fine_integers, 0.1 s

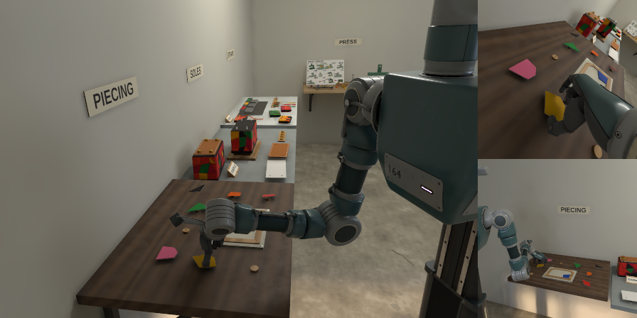R 433 -344 846, 18 -3 -98, -13 -99 0, 37, tips 15 11 113, 15 83 114, 7 43 74, -10 40 66, -22 39 60. Base. Camera 503 441 1446, -21 -91 -36, -97 24 -4
43307,-34423,84641,31052,-2001,2921,3700,1514,1118,11332,1502,8289,11402,655,4347,7392,-978,4042,6566,-2172,3871,5976,0,0,0

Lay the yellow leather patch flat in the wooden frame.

43234,-34404,83572,30989,-2056,2934,3690,1509,1111,11331,1504,8285,11407,656,4348,7402,-984,4045,6572,-2155,3871,5986,5,5,0
